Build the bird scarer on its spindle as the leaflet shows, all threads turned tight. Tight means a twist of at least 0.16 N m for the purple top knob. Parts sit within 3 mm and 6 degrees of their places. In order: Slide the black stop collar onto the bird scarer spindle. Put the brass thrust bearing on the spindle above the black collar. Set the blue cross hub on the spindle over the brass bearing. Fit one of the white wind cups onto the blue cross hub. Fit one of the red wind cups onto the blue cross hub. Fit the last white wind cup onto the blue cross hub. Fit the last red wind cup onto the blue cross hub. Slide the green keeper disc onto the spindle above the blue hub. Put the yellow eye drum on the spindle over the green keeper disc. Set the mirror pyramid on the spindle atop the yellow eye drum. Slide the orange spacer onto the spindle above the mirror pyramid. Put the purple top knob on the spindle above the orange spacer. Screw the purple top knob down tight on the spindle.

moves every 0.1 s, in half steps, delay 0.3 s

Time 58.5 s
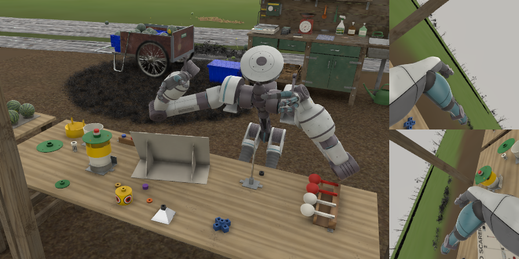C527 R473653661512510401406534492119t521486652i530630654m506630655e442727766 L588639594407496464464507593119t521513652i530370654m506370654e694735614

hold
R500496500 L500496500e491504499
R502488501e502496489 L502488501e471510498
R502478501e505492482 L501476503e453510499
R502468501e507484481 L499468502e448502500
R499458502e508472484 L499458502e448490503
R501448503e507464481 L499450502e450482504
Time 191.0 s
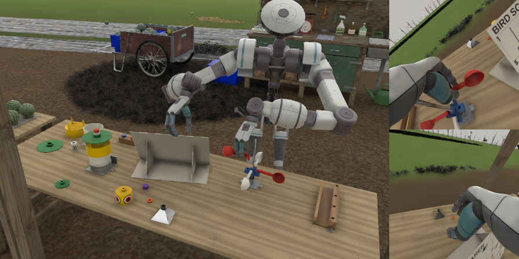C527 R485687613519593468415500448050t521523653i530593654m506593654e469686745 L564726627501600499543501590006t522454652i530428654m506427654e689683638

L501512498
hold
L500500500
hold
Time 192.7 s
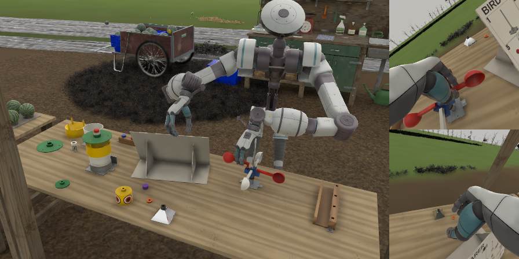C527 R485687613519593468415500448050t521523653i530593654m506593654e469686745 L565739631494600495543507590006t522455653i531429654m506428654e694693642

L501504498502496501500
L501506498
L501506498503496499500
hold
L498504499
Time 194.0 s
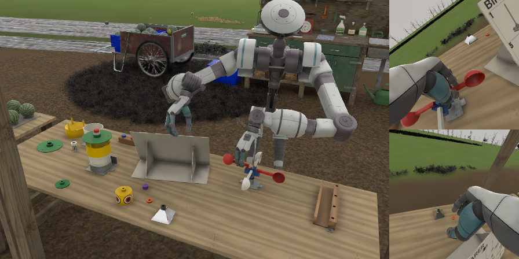C527 R485687613519593468415500448050t521523653i530593654m506593654e469686745 L565741630494600497541505591006t522455653i531429654m506428654e694694643

L502514501
L500510500t504475490
L500508500
L500510500
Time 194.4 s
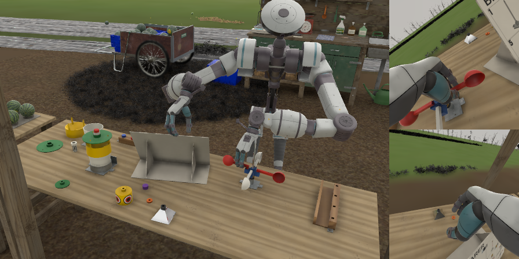C527 R485687613519593468415500448050t521523653i530593654m506593654e469686745 L565743631494600497541505591006t522455653i531429654m506428654e694694643

hold
L500504500
hold
hold
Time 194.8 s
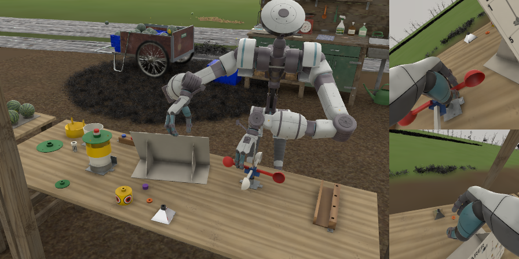C527 R485687613519593468415500448050t521523653i530593654m506593654e469686745 L565745631494600497541505591006t522455653i531429654m506428654e694695644

hold
Lt502487496i499509497m500505498
Lt500501500i500501500m500501500
Li500499500m500499500
hold
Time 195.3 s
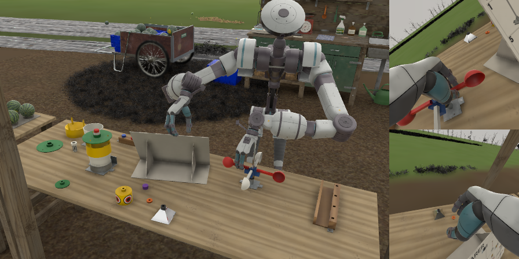C527 R485687613519593468415500448050t521523653i530593654m506593654e469686745 L565745631494600497541505591006t522455653i531429654m506428654e694695644

Lt500500499i500499500m500499500
Li500499500m500499500
Lt500505500i500495500m500495500
Lt500510500i500491500m500490500
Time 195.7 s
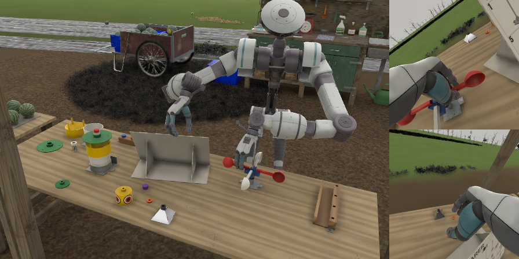C527 R485687613519593468415500448050t521523653i530593654m506593654e469686745 L565745631494600497541505591010t522457653i531427654m506426654e694695644

Li499493500m500492500
Lt499505500m500496500
hold
hold
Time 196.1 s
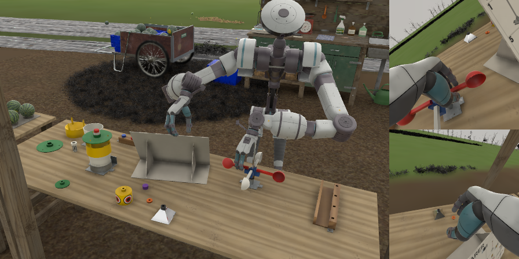C527 R485687613519593468415500448050t521523653i530593654m506593654e469686745 L565745631494600497541505591023t522464653i531420654m506419654e694695644

L500494500
L500482500
L502462501
L503442499500498500500e500472486
L503418492501496503500e494460480
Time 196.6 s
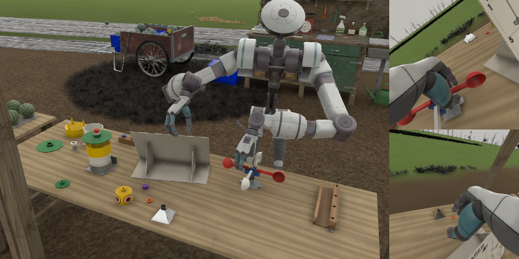C527 R485687613519593468415500448050t521523653i530593654m506593654e469686745 L565744631494600497541505591028t521467653i530418654m506417654e694695644

L500396481501492503500e490454475
L499386468503488502500e486450474
L498378458503486502500e481442474
L499374450502486504500e483438475
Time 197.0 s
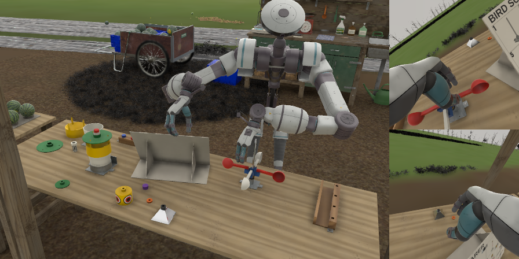C527 R485687613519593468415500448050t521523653i530593654m506593654e469686745 L565731630493600497539506592028t521467653i530418654m506417654e694690641

L502376444502486504500e484440476
L507378440502486504500e488440478
L512380436502484504500e490438479
L516382434501484506500e495438482
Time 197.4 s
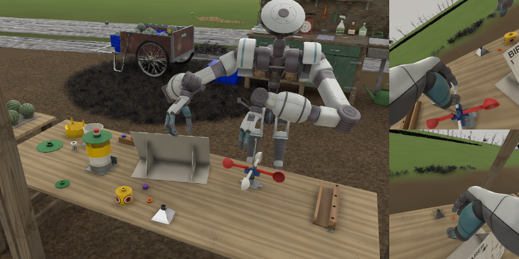C527 R485687613519593468415500448050t521523653i530593654m506593654e469686745 L565706621490599498529505595028t521467653i530418654m506417654e691679636

L521384433501484506500e498438485
L528386430501482506500e503438488
L536390428501482506500
L542394427501482506500
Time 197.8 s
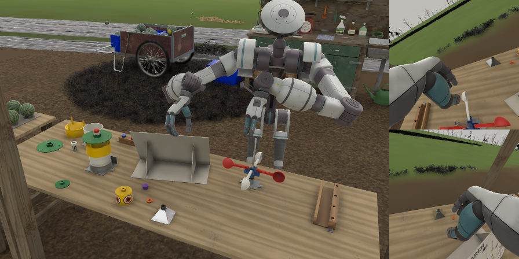C527 R485687613519593468415500448050t521523653i530593654m506593654e469686745 L567681608487599498519504598028t521467653i530418654m506417654e689667632

L550398425500482504500
L557404425500482504500e522446495
L565408427500482507500e527446498
L572412427500480507500
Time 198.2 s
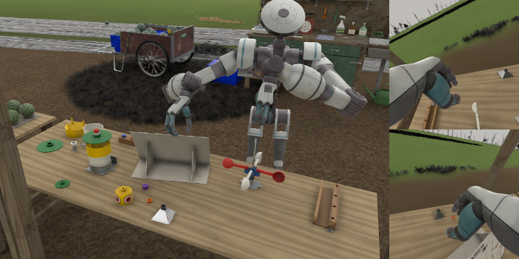C527 R485687613519593468415500448050t521523653i530593654m506593654e469686745 L575659594483599498506503600028t521467653i530418654m506417654e690655630

L579414427498480506500
L587422430498482506500
L592430433498482506500e545464507
L601436438498482506500e551466509
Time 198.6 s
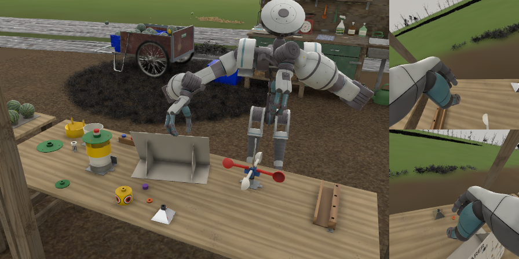C527 R485686613519593468415500448050t521523653i530593654m506593654e469686745 L588640578479598496492502600028t521467653i530418654m506417654e695645630

L608442441498482506500e555472511
L618454449498482506500e560484514
L624462458498482506500e566488518
L628476470498482506500e577498525
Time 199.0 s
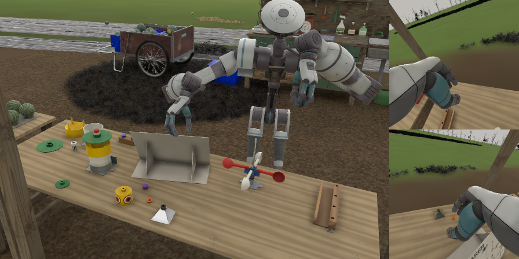C527 R485687613519593468415500448050t521523653i530593654m506593654e469686745 L608625565475597493480502598028t521467653i530418654m506417654e704637631

L633490480500482504500e583508529
L635502493498482503500e591516536
L634516505500484504500e596524542
L633524514500484504500e600530552
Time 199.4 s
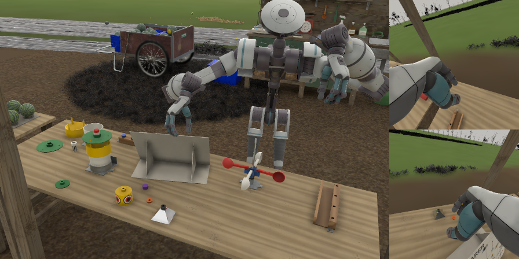C527 R485687613519593468415500448050t521523653i530593654m506593654e469686745 L633619557472595489467501595028t521467653i530418654m506417654e718635635

L631532521500484504500e600532559
L628536526498486503500e600530566
L624544532500486504500e600530573
L616544531500486504500
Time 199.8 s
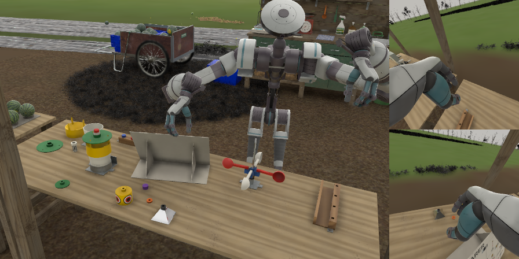C527 R485687613519593468415500448050t521523653i530593654m506593654e469686745 L661622558470594485456501590028t521467653i530418654m506417654e737640643

L601536528500490504500
L576530522501492503500
L549520517
L525512509
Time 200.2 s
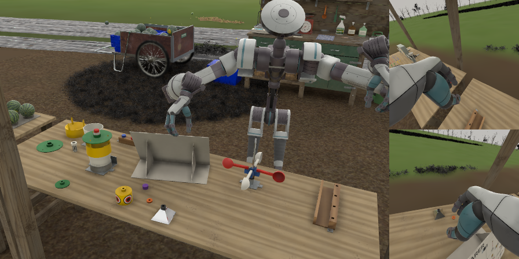C527 R486686613519593468415500448050t521523653i530593654m506593654e469686745 L685630564469593480448501585028t521467653i530418654m506417654e758646658

L508506503
hold
hold
hold
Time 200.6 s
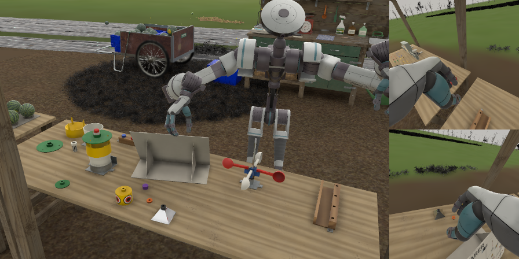C527 R485687613519593468415500448050t521523653i530593654m506593654e469686745 L695634567468593480446500584028t521467653i530418654m506417654e767648667

hold
B499498501
B499496501
B498494502
B498492503
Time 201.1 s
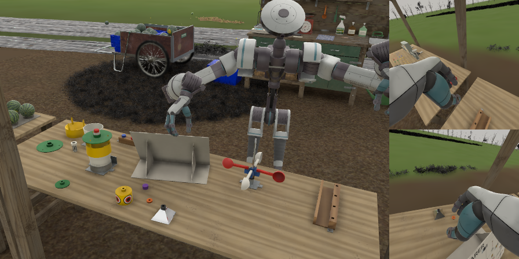C527 R485687613519593468415500448050t521523653i530593654m506593654e469686745 L695634567468593480446500584028t521467653i530418654m506417654e767648667

B497489505
B496487506
B495485506
B495483506
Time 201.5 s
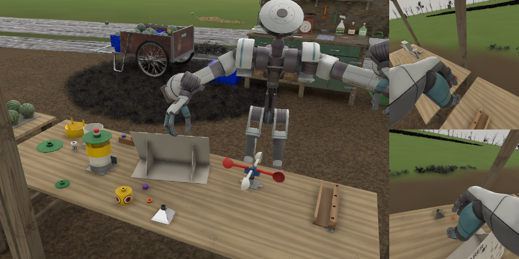C527 R484687613519593468415500448050t521523653i530593654m506593654e468686745 L694634568469593480445500583028t521467653i530418654m506417654e766648669

B494481507
B494479509
B493478510
B493476510
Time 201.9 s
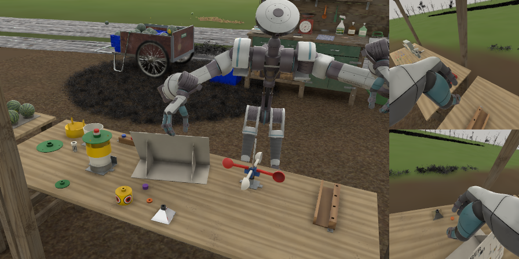C527 R481687614520593469416500446050t521523653i530593654m506593654e463686745 L692634573469593479444500583028t521467653i530418654m506417654e762648674

B492474511
B492472512
B491470512
B491469512
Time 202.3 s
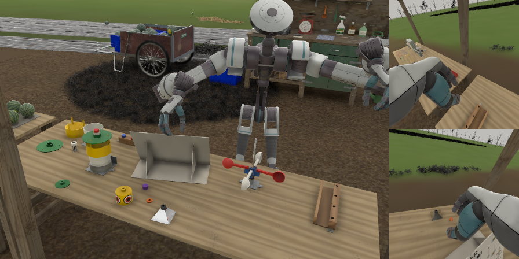C527 R477687615521593469417500444050t521523653i530593654m506593654e455686746 L689634579469593478441500581028t521467653i530418654m506417654e756648682

B491467513
B490466514
B490464515
B489463515
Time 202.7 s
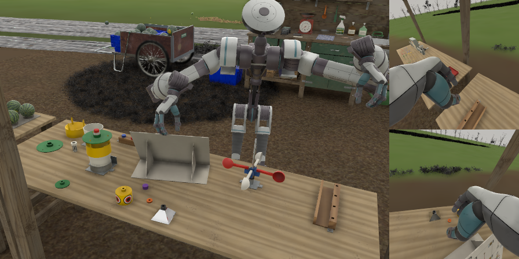C527 R471687616522593470419500441050t521523653i530593654m506593654e445686746 L684634588470593477438500579028t521467653i530418654m506417654e748648693

B489462516
B488461516
B489460516
B488460516
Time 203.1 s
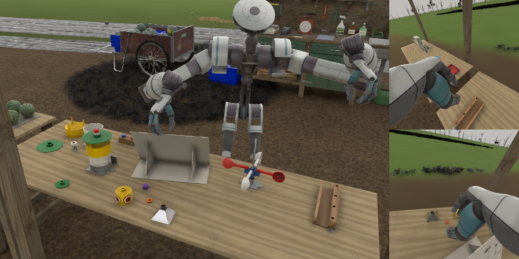C527 R464687616523593471422500437050t521523653i530593654m506593654e433686745 L678634598471593476435500576028t521467653i530418654m506417654e738648705

B488459517
B488458518
B488457518
B488457517
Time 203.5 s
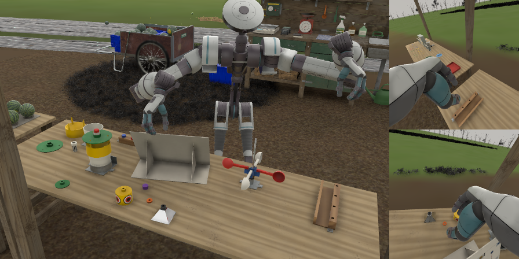C527 R457687617525593472425500434050t521523653i530593654m506593654e420686744 L671634608472593475432500573028t521467653i530418654m506417654e726648718

B487457517
B487457518
B487457518
B488457518
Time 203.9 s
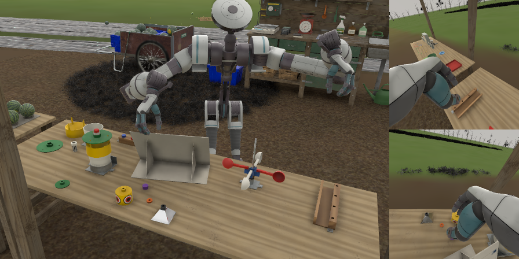C527 R449687617526593473428500430050t521523653i530593654m506593654e405686742 L663634619474593473428500569028t521467653i530418654m506417654e713648731

B488457518
B488457518
B488457517
B488458517
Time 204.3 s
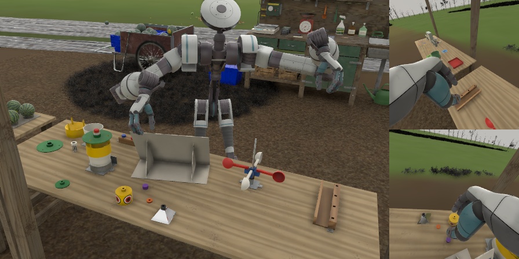C527 R441686617527593475432500427050t521523653i530593654m506593654e391686740 L655634630475593472425500566028t521467653i530418654m506417654e698648744

B488458517
B488459517
B488460516
B488461516
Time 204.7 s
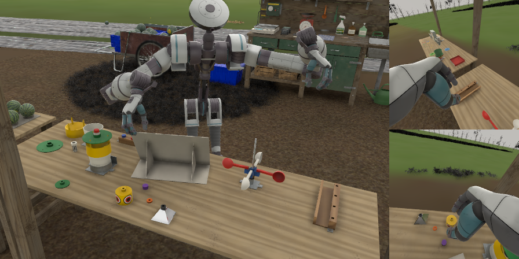C527 R432687616528593476436500423050t521523653i530593654m506593654e377686736 L646634640477593471421500562028t521467653i530418654m506417654e684648756

B489462516
B489463515
B490464514
B490466514
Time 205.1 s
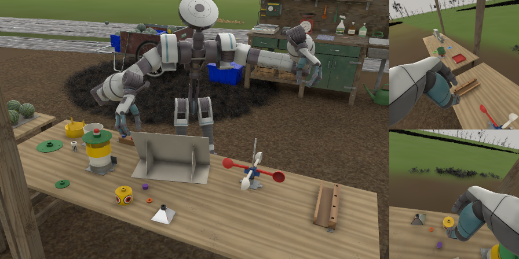C527 R425687615530593478439500420050t521523653i530593654m506593654e363686732 L637634649478593470419500558028t521467653i530418654m506417654e669648767

B491467514
B491468513
B491470512
B491472512
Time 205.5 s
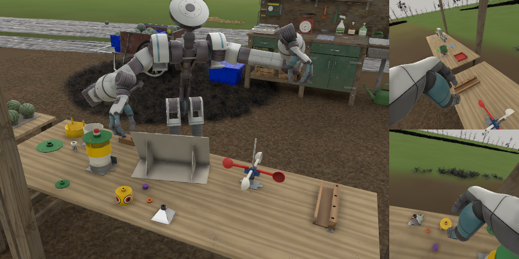C527 R418687614531593479443500418050t521523653i530593654m506593654e352686728 L628634656479593469416500555028t521467653i530418654m506417654e656648776

B492473511
B493475510
B493477509
B494479509
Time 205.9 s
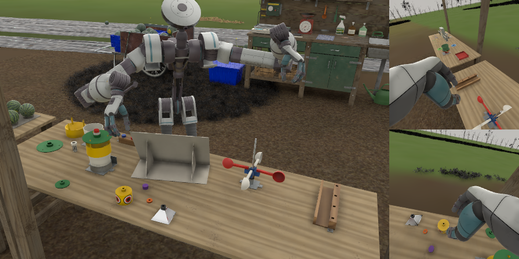C527 R413687613531593480446500416050t521523653i530593654m506593654e342686725 L621634663481593468414500552028t521467653i530418654m506417654e644648783

B494481508
B495483507
B495485506
B496487506
